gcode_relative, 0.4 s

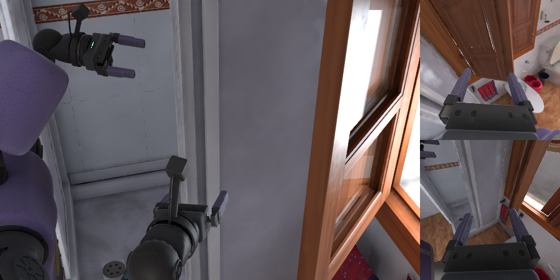R 315 -108 1381, 51 84 -19, 86 -49 13, 68. L 279 276 1436, 90 -42 -9, -42 -82 -39, 68. Camera 178 -733 1932, 20 80 -57, 97 -25 -1

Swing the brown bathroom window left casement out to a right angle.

T1 G91 G1 X0.1 Y0.3 Z0.0
T2 G91 G1 X73.8 Y-10.2 Z-27.8 A-5.8 B-5.9 C-8.8 S68.0
